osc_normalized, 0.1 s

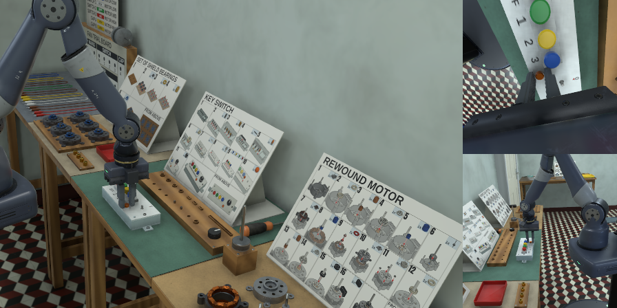R 345 -233 47, 0 0 -100, 96 -26 0, 19. Base. Camera -453 -1259 747, 71 59 -38, 66 -75 8

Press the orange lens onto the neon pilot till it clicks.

[0.000, 0.000, 0.000, 0.000, 0.000, 0.000, 0.48, 0.000, 0.000, 0.000]
